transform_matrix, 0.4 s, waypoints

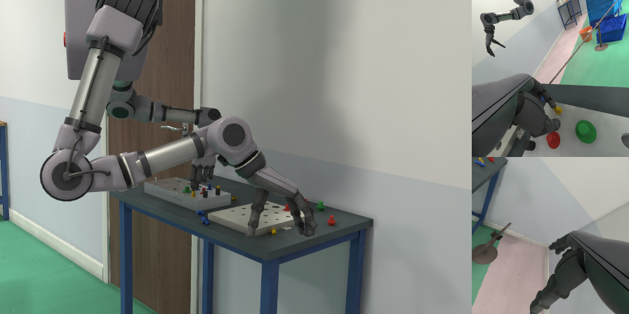R 336 -327 157, 1 -19 -98, 100 8 -1, 96, tips 15 -12 123, 26 105 124, 5 106 125, -16 106 122, -40 102 103. L 277 430 66, -8 0 -100, 26 96 -2, 10, tips 15 -27 124, 22 -62 123, 5 -44 74, -11 -40 66, -27 -38 59. Base. Camera 21 -1318 500, 21 96 -18, 98 -21 3
right matrix: -0.084 0.996 0.008 0.336 0.979 0.084 -0.187 -0.327 -0.187 -0.008 -0.982 0.157; gripper: 0.096; thumb: 0.015 -0.012 0.123; index: 0.026 0.105 0.124; middle: 0.005 0.106 0.125; ring: -0.016 0.106 0.122; little: -0.040 0.102 0.103
left matrix: -0.961 0.262 -0.085 0.277 0.263 0.965 -0.001 0.430 0.082 -0.023 -0.996 0.066; gripper: 0.010; thumb: 0.015 -0.027 0.124; index: 0.022 -0.062 0.123; middle: 0.005 -0.044 0.074; ring: -0.011 -0.040 0.066; little: -0.027 -0.038 0.059
base: 0.000 0.000 0.000

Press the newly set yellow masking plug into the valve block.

right matrix: -0.084 0.996 0.007 0.335 0.979 0.084 -0.188 -0.329 -0.188 -0.009 -0.982 0.158
left matrix: -0.964 0.252 -0.079 0.275 0.252 0.968 0.017 0.431 0.081 -0.003 -0.997 0.052; gripper: 0.015; index: 0.023 -0.072 0.128; middle: 0.005 -0.044 0.073
